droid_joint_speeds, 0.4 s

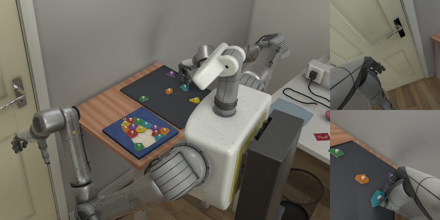R joints 2 88 -35 98 45 -30 59, 519 -666 44, 0 0 -100, 95 -33 0, 8, tips 16 33 134, 17 68 135, 7 47 80, -11 43 71. L joints 37 12 -6 117 9 -115 20, 635 225 224, 0 0 -100, -100 0 0, 104, tips 9 10 133, 25 -112 135, 6 -113 135, -11 -113 131. Torso joints 742. Base. Camera -297 971 1341, 38 -68 -63, -86 -51 3

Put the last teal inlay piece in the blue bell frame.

[0.00, -0.01, 0.00, -0.01, -0.01, 0.00, 0.00, 0.92, 0.000, 0.000, 0.000, 0.000, 0.000, 0.000, 0.000, 0.000, 0.000, 0.000, 0.000, 0.000, 0.00, 0.00, 0.00, 0.00, 0.00, 0.00, 0.00, 0.00, 0.000, 0.000, 0.000, 0.000, 0.000, 0.000, 0.000, 0.000, 0.000, 0.000, 0.000, 0.000, 0.000, 0.000, 0.000, 0.000]
